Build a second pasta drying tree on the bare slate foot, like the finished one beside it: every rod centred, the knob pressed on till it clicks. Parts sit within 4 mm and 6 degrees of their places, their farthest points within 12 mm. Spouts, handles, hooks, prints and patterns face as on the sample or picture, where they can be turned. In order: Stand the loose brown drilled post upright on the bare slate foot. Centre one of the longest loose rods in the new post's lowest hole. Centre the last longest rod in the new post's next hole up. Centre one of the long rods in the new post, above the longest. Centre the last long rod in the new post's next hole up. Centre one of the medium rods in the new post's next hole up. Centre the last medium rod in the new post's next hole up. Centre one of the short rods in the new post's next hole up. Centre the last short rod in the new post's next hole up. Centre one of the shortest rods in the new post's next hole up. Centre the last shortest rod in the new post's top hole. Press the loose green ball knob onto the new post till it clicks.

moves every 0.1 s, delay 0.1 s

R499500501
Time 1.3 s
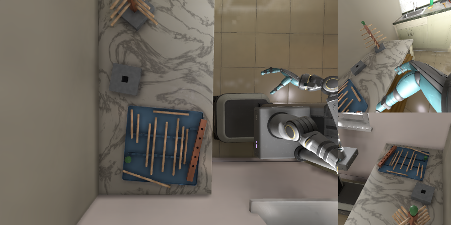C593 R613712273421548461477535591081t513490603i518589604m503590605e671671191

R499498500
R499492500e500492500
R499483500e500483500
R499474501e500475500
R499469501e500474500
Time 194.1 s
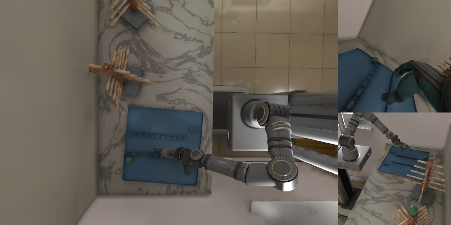C593 R499747191474596489406477524052t513507605i517572605m503572605e599661191

hold
hold
hold
R485500495502496501500
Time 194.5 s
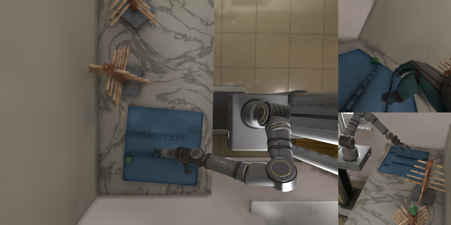C593 R499747191473596489406475523052t513507605i517572605m503572605e599662191

R469501488504492503500
R452502482506488505500
R444503479506487506500
R439504477506486507500
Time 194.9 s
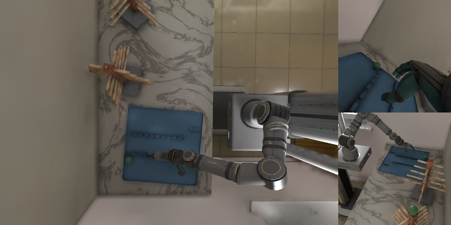C593 R488748186470595491405471512052t513507605i517572605m503572605e592665191

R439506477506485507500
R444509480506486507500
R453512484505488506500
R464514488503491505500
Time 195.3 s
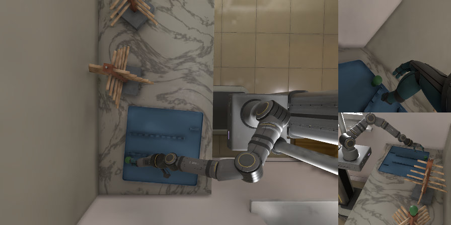C593 R467751178464593493407464494052t513507605i517572605m503572605e577675194

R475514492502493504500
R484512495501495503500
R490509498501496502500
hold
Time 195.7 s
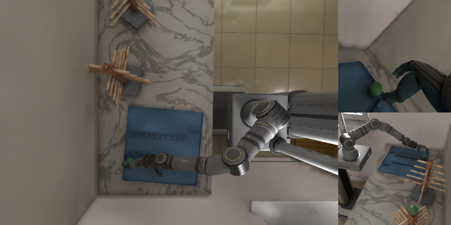C593 R459755175461592493409460485052t513507605i517572605m503572605e568684196

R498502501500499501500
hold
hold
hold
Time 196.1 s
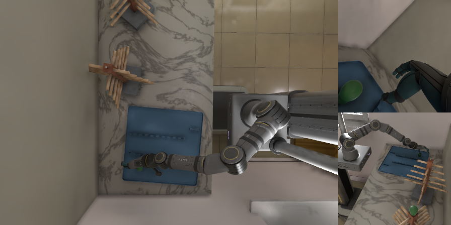C593 R458756175460591493410460484052t513507605i517572605m503572605e567686197

hold
R502492499504496500500
R505485496508492501500
R508478493513488501500
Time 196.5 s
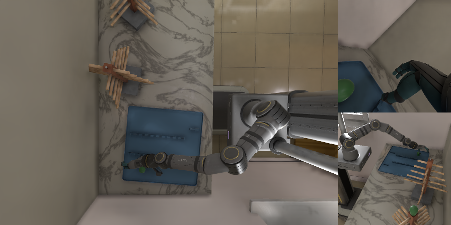C593 R458755175460592494410460481052t513507605i517572605m503572605e567685197

R512476492515485502500
R516477489516484503500
R519481487517483503500
R521490484517484504500
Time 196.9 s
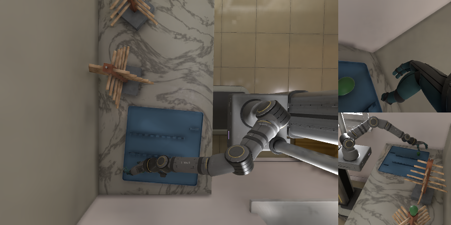C593 R462748172458591503417463459052t513507605i517572605m503572605e569677199

R522501484517484505500
R521512484516484506500
R517519487515484506500
R513522490513485506500
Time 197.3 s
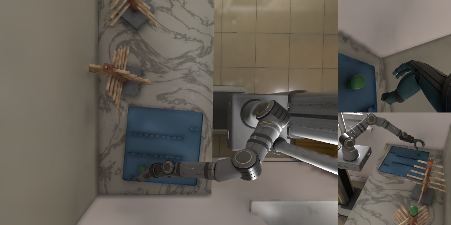C593 R469747167452587512427468439052t513507605i517572605m503572605e574675196

R509521493511487506500
R506517496509490505500
R503513498507493504500
R502509499505495503500
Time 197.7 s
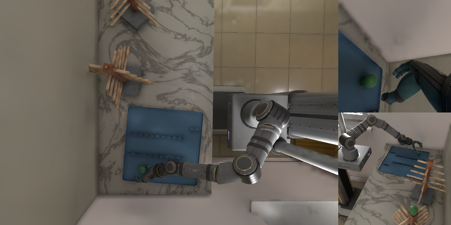C593 R472755163443581516442474423052t513507605i517572605m503572605e577680190

R501506499503496502500
hold
hold
hold
